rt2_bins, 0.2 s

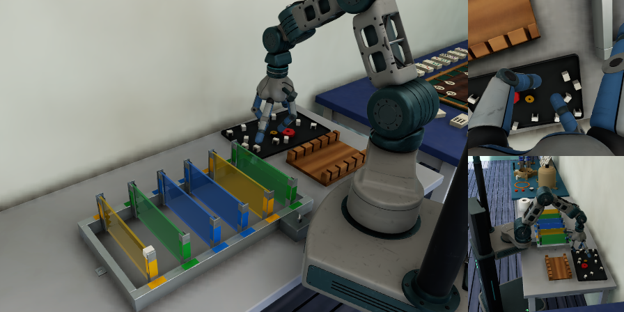R 440 -302 88, 0 0 -100, 99 11 0, 28, tips 0 -23 157, 124 0 138, 0 24 157, -124 0 139. Base. Camera 1 741 692, 40 -74 -54, -87 -49 2

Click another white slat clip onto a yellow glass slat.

0 129 107 109 128 127 115 210 128 128 128 128 128 128 128 128 128 128 128 128 128 128 128
